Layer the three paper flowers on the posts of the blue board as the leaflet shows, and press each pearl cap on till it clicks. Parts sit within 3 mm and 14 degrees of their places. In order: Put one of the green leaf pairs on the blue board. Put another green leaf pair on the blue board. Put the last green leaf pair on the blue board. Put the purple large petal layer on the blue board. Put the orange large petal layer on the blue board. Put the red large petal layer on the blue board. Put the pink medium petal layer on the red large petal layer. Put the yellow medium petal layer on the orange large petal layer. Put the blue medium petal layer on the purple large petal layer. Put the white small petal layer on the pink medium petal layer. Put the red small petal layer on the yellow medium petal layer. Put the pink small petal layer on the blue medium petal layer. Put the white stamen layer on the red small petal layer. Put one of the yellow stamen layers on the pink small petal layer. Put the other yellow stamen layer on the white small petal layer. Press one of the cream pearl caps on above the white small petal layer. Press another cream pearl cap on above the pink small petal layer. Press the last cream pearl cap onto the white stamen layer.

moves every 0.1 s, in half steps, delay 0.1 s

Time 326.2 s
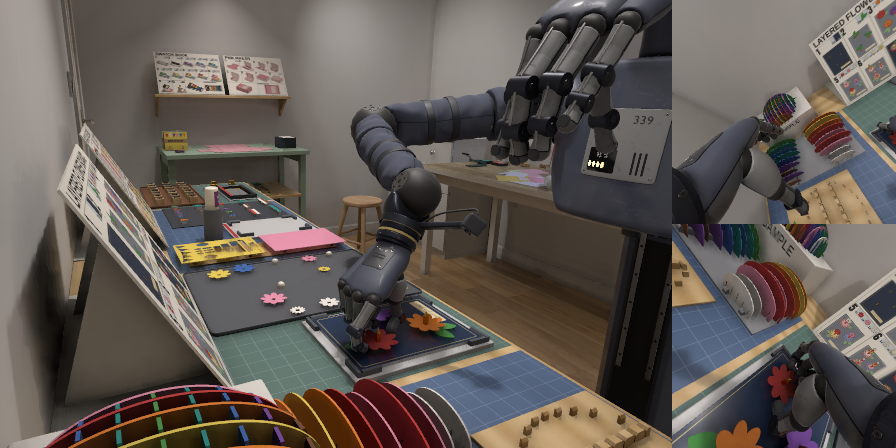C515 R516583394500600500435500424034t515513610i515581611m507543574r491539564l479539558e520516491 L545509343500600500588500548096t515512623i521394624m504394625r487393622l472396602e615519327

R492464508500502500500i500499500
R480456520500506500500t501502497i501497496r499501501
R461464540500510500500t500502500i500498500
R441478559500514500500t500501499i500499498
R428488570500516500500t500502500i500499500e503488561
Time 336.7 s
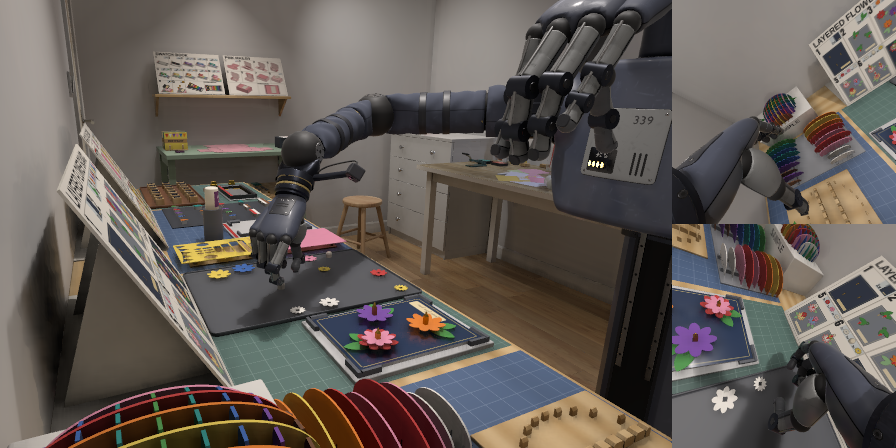C515 R480573427500600500469500405029t516517607i516577608m507543574r491540566l479539559e522510519 L545509343500600500588500548096t515512623i521394624m504394625r487393622l472396602e615519327

R428500570
R426500570
R426500570
R429500568500498500500
R431504569
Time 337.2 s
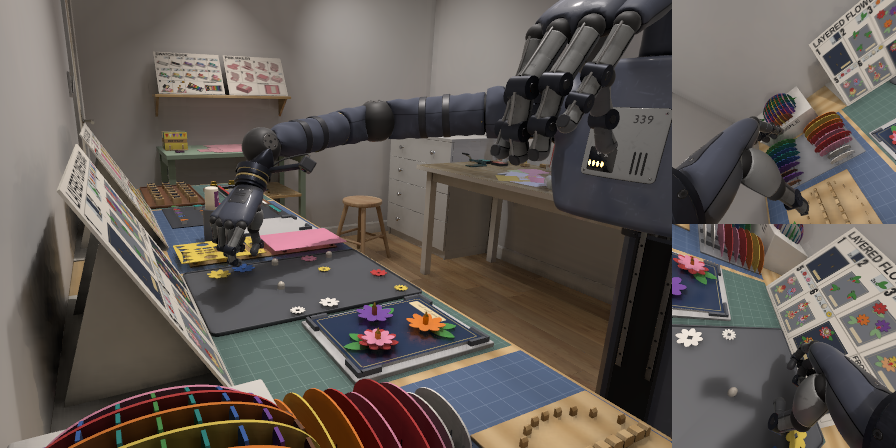C515 R460573447500600500470500405029t516517607i516577608m507543574r491540566l479539559e524514522 L545509343500600500588500548096t515512623i521394624m504394625r487393622l472396602e615519327

R434514566
R445528552
R460536535
R479532519501500502500
R494524509
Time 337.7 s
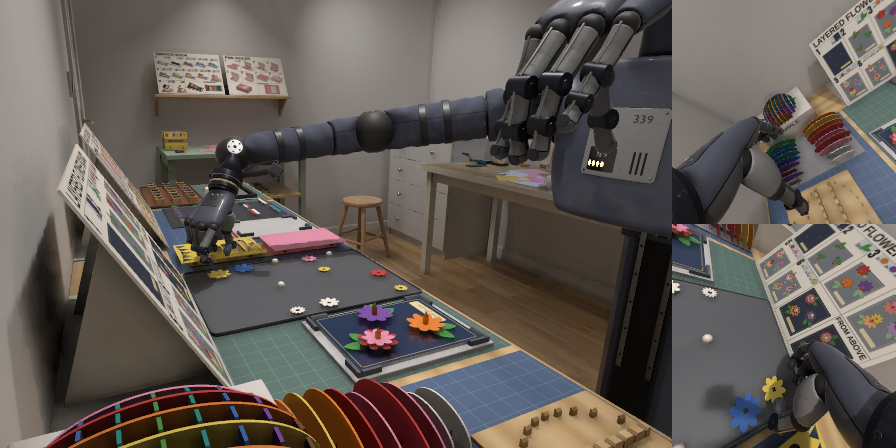C515 R445579460501600500471500404029t516517607i516577608m507543574r491540566l479539559e522519512 L545509343500600500588500548096t515512623i521394624m504394625r487393622l472396602e615519327

R499514504
hold
hold
hold
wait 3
R500508498500498500500
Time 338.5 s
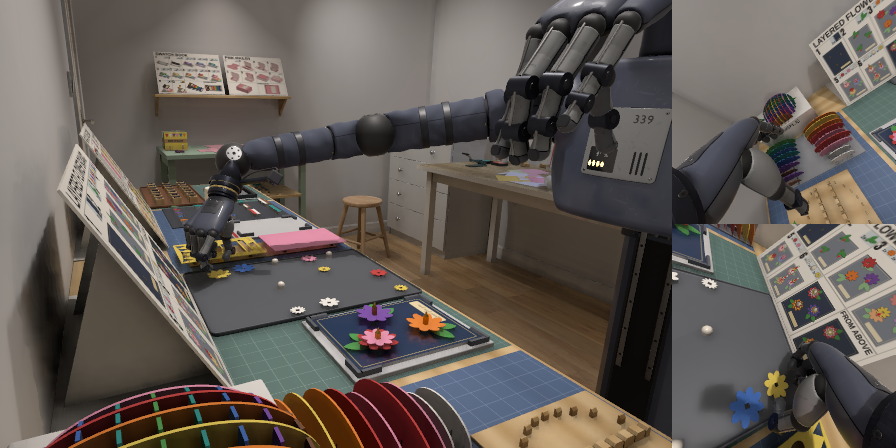C515 R445582461500600500471500404029t516517607i516577608m507543574r491540566l479539559e522521510 L545509343500600500588500548096t515512623i521394624m504394625r487393622l472396602e615519327

R500518498
R502520499
R500518500
R500512500
R500508500
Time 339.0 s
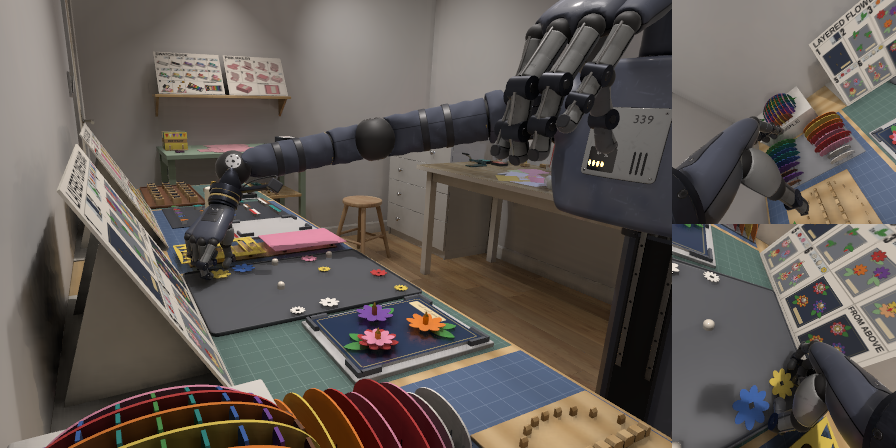C515 R445586461500600500472500404029t516517607i516577608m507543574r491540566l479539559e522523508 L545509343500600500588500548096t515512623i521394624m504394625r487393622l472396602e615519327

hold
hold
Rt500504500i500496500
Rt500505500i500495500
Ri501495500
Rt501503500i501495500
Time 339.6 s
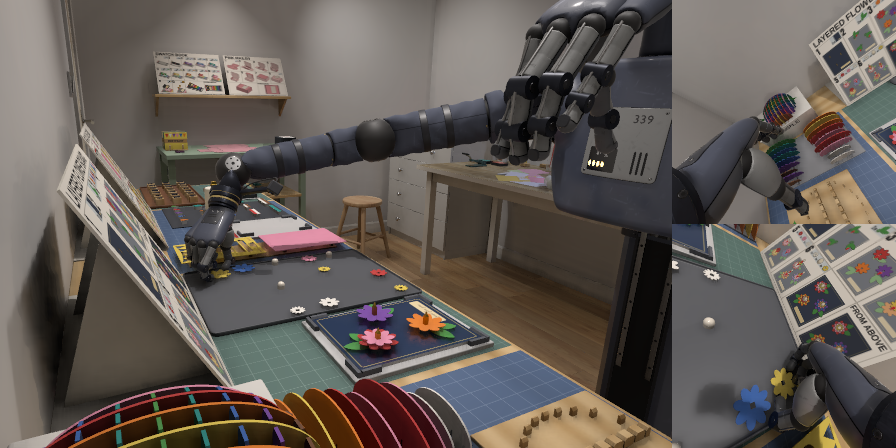C515 R445587461500600500472500404024t516519607i516574608m507543574r491540566l479539559e522524507 L545509343500600500588500548096t515512623i521394624m504394625r487393622l472396602e615519327

Rt501502500i501495500
Rt501500500i500498500
Rt500499499i500499499m500500499
Rt499501499i500498499m500500497r499500497l500500497
R502500500t499502499i500496499
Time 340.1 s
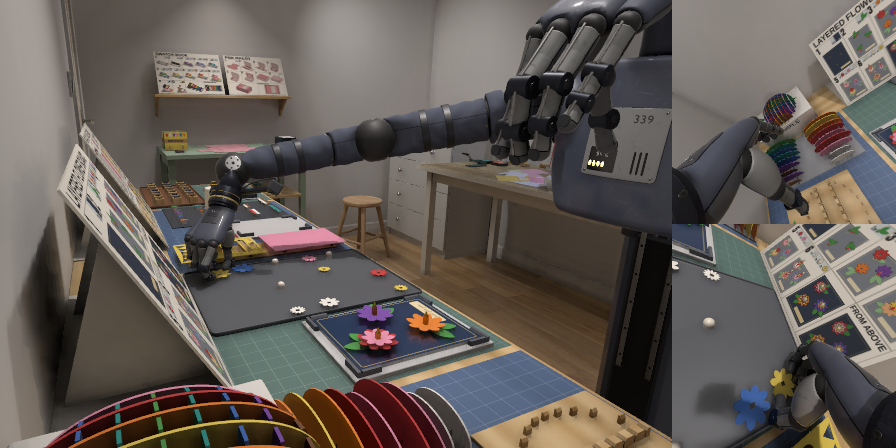C515 R445587461500600500472500404020t517521607i517570608m507543574r491540566l479539559e522524508 L545509343500600500588500548096t515512623i521394624m504394625r487393622l472396602e615519327

R502492500t500503500m500500497r500500497
R500482498m500500497r500500497l501501498e498484508
R503464497t501503499i501496499m500500497l501501498
R512450493m500500497r500501498l500501498
R534448480t500503499m500500497r500501498l500501498
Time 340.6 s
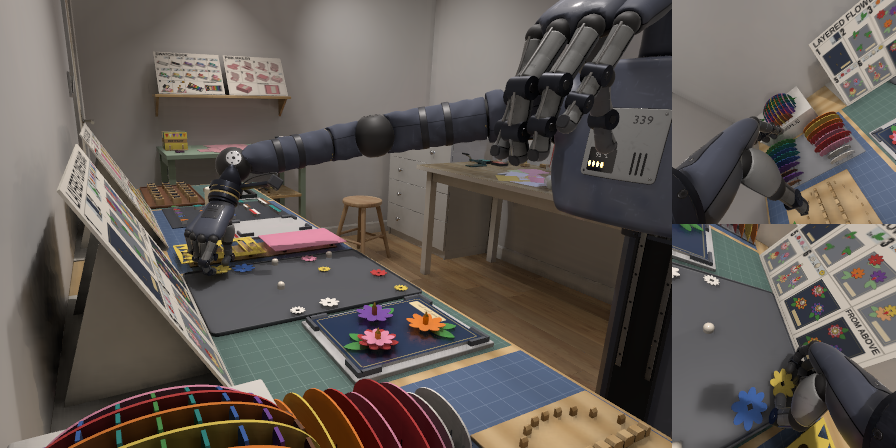C515 R445583461500600500472500404019t517522607i517569608m507544569r490540561l479540555e522521510 L545509343500600500588500548096t515512623i521394624m504394625r487393622l472396602e615519327

R556454467
R576470453500502500500
R591486445e516476552
R595496442e511480536
R595500442499500498500e510486525
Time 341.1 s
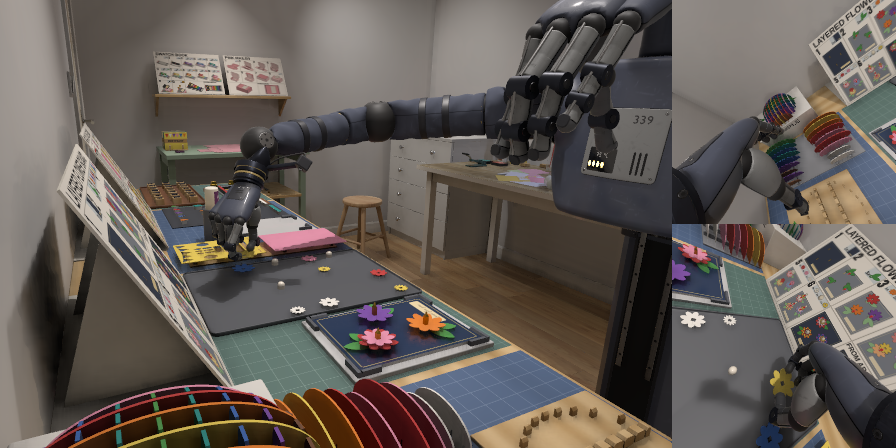C515 R464573449499600501471500404018t517523607i517569608m507544566r490541559l479541554e526513528 L545509343500600500588500548096t515512623i521394624m504394625r487393622l472396602e615519327

R594500441e505486514
R593498443
R593500443
R594500441500502500500
R595500442
